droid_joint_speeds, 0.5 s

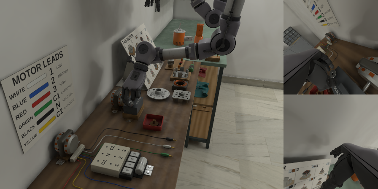R joints 8 -9 136 148 103 -157, 462 -203 391, 13 1 -99, 73 -67 9, 96, tips 15 -12 123, 26 105 124, 5 106 125, -16 106 122, -40 102 103. L joints 0 -3 77 -40 -72 86, 418 346 89, 0 -1 -100, -26 -97 1, 29, tips 14 -25 124, 22 -68 125, 5 -69 125, -11 -40 66, -27 -37 59. Torso joints 644. Base. Camera 126 1180 619, 24 -84 -49, -96 -28 0

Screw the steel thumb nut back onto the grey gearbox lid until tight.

[0.00, 0.00, 0.00, 0.00, 0.00, 0.00, 0.00, 0.000, 0.000, 0.000, 0.000, 0.000, 0.000, 0.000, 0.000, 0.000, 0.000, 0.000, 0.000, 0.000, 0.000, 0.000, 0.65, 0.07, -0.80, 0.57, -0.94, 1.74, 0.69, 0.000, 0.000, 0.000, 0.000, 0.000, 0.000, 0.000, 0.000, 0.000, 0.000, 0.000, 0.000, 0.000, 0.000, 0.000, 0.000, 0.000, 0.000, 0.000]
